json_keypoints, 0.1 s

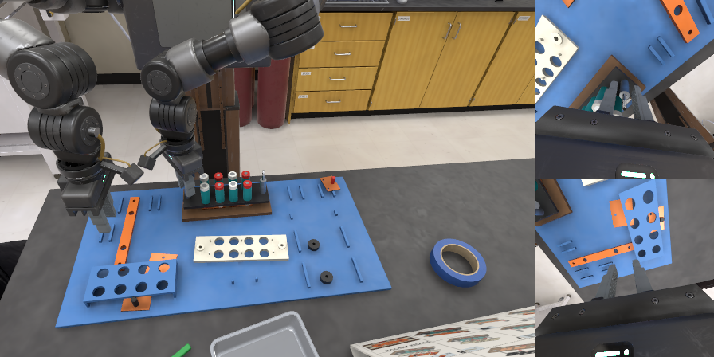R 553 -203 150, 0 0 -100, 100 -10 0, 28. L 408 -66 77, 0 0 -100, -87 -49 0, 26. Base. Camera 1005 12 662, -71 14 -69, 15 99 5
{"right": {"points": [552.7, -203.0, 270.0, 529.4, -200.9, 149.9, 577.0, -205.4, 150.1]}, "left": {"points": [408.2, -66.1, 196.9, 387.7, -76.8, 76.9, 428.0, -54.2, 76.9]}, "base": [0.0, 0.0, 0.000]}

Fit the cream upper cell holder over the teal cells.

{"right": {"points": [552.5, -202.8, 270.2, 529.2, -200.7, 150.1, 576.8, -205.3, 150.3]}, "left": {"points": [407.8, -65.9, 211.7, 387.4, -76.8, 91.8, 427.6, -54.1, 91.7]}, "base": [-0.1, 0.0, 0.000]}
